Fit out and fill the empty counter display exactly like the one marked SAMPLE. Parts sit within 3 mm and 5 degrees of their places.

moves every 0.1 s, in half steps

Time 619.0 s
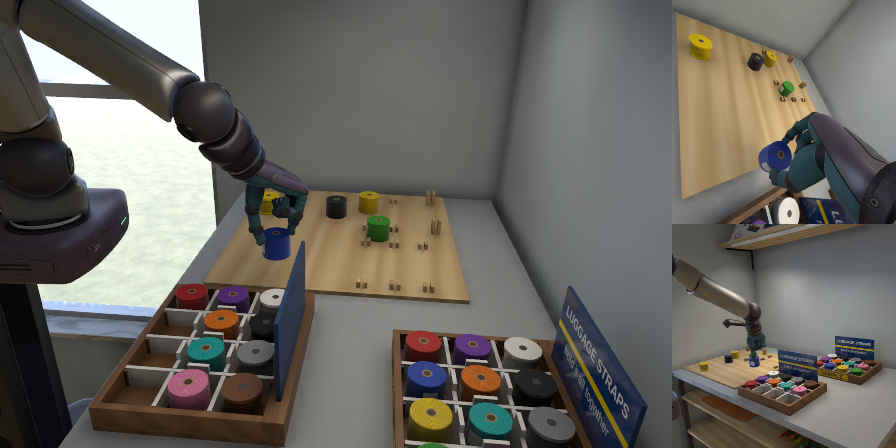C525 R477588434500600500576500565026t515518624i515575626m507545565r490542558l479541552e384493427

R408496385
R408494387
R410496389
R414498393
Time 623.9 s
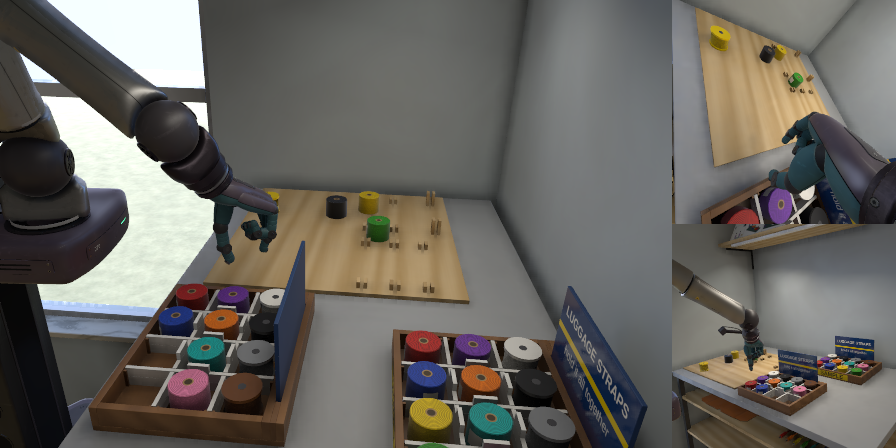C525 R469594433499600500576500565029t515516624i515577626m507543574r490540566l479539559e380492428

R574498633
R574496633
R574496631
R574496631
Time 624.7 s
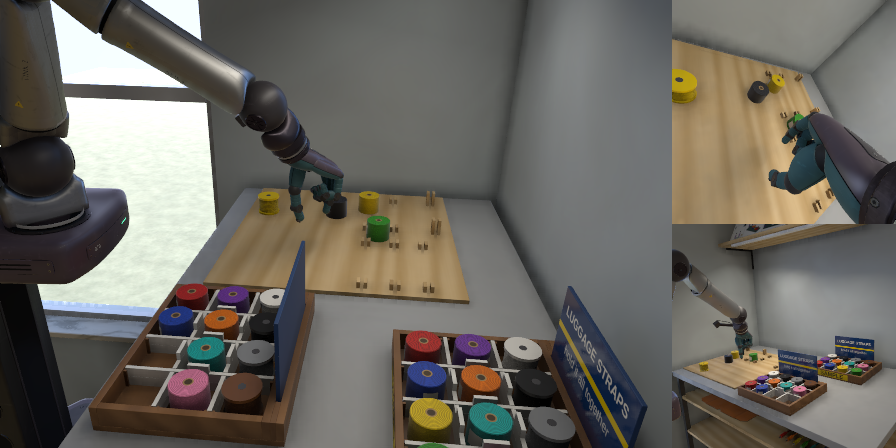C525 R494593473499600500576501565029t515516624i515577626m507543574r490540566l479539559e402494437

R572496633
R572496631
R572498629
R570498625
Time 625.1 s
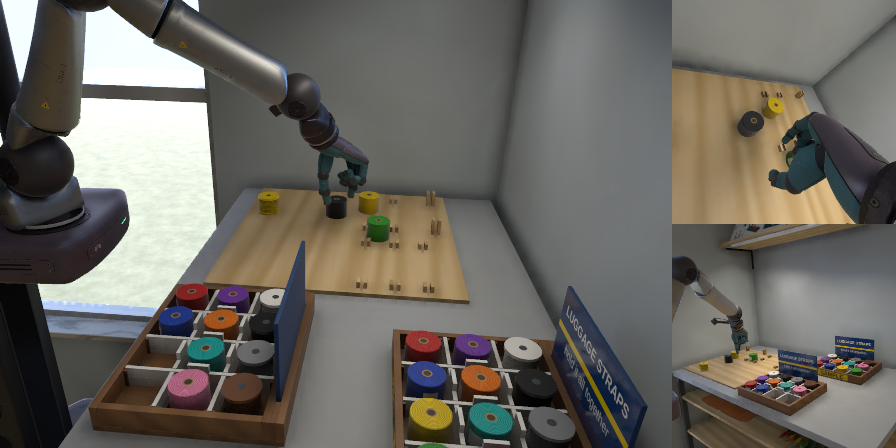C525 R506593493499600500576500565029t515516624i515577626m507543574r490540566l479539559e415497447

R566502617
R557504605
R549506591
R541508575
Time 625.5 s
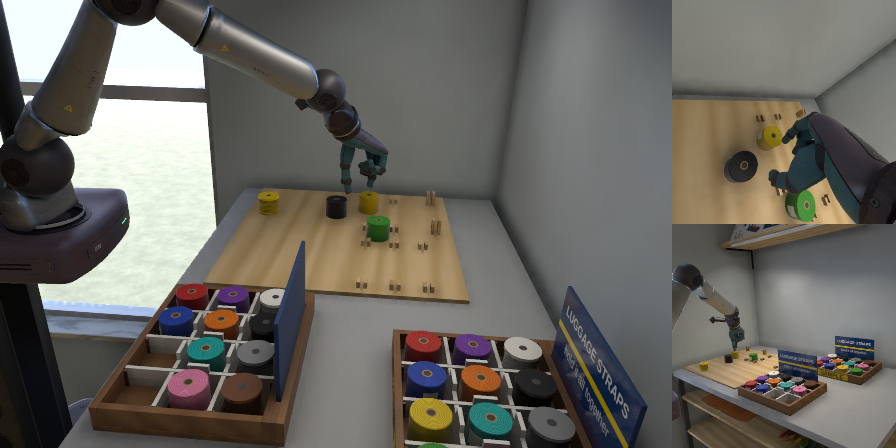C525 R516594510499600500576501565029t515516624i515577626m507543574r490540566l479539559e425502457

R531514556
R521516540
R512512522
hold
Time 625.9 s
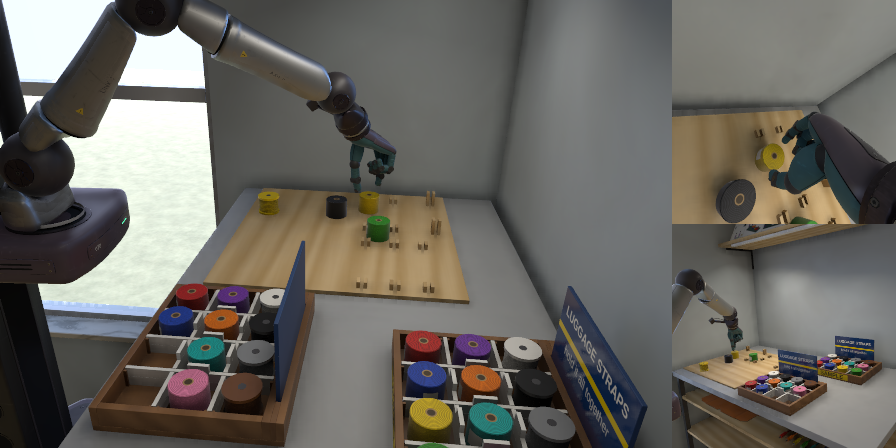C525 R520596518500600500576500565029t515516624i515577626m507543574r490540566l479539559e430506463

hold
hold
R498500498
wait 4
R498498496
hold
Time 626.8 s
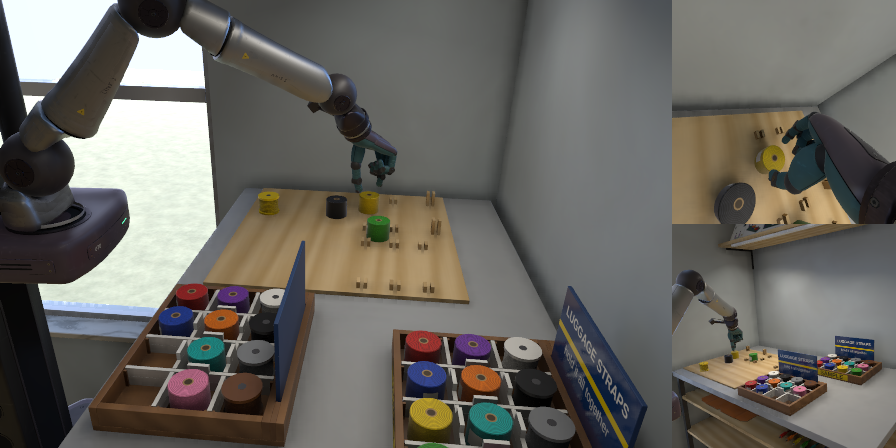C525 R521597518500600500576500565029t515516624i515577626m507543574r490540566l479539559e430506463

hold
hold
hold
R498506498t500493500i500507500
R498516496
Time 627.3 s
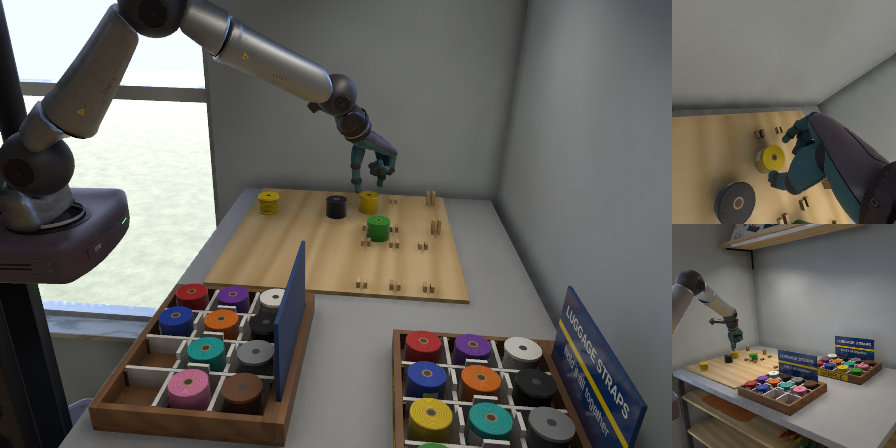C525 R521597518500600500576500565034t515513624i515581626m507543574r490540566l479539559e430506463

R498526496
R498528496
R498524498
R498518498
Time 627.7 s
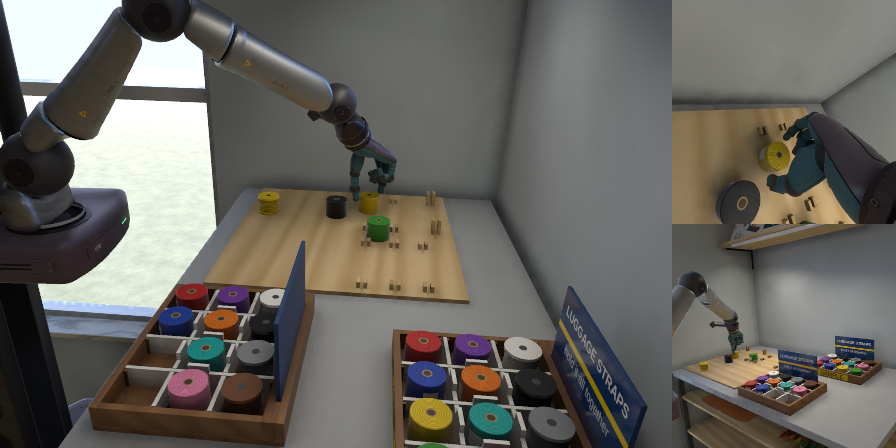C525 R521601518500600500576500565039t515509624i515584626m507543574r490540566l479539559e432508462

hold
R498506498
hold
hold
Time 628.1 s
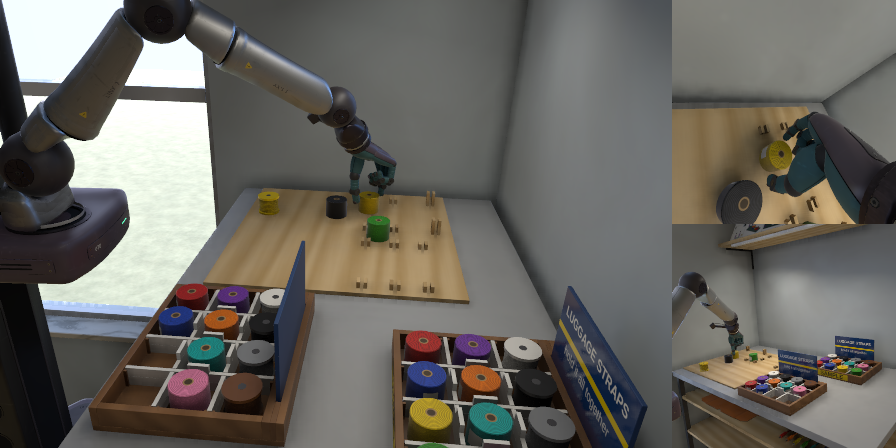C525 R521603518500600500576500565039t515509624i515584626m507543574r490540566l479539559e432508462

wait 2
Rt500507500i500496500
hold
Ri500496500
Rt500504500i500495500
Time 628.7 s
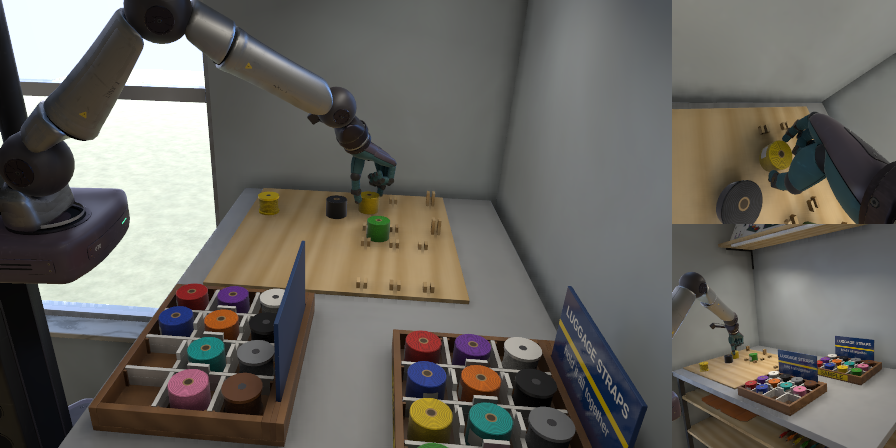C525 R521603518500600500576500565031t515516624i515580626m507543574r490540566l479539559e432508462

Ri500495500
Rt500503500i500495500
Rt500503500i500494500
Rt501500500i500498500
